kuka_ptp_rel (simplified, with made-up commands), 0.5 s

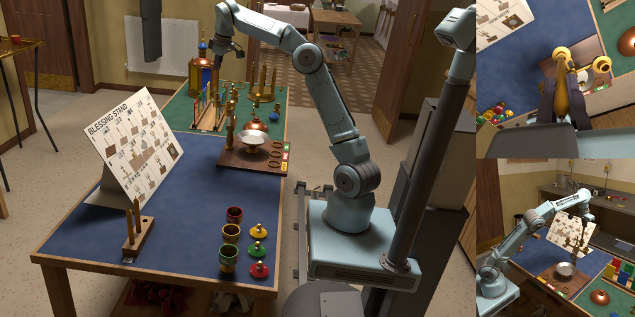R joints 47 35 38 48 -56 110 -38, 579 -296 358, 20 -6 -98, -29 -96 0, 12. Torso joints 414. Base. Camera 331 1065 731, 9 -87 -48, -99 -14 6

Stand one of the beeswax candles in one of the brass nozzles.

PTP_REL {A1 1.16, A2 -0.45, A3 0.58, A4 2.93, A5 1.58, A6 -3.07, A7 1.87}
GRIP(6.5)
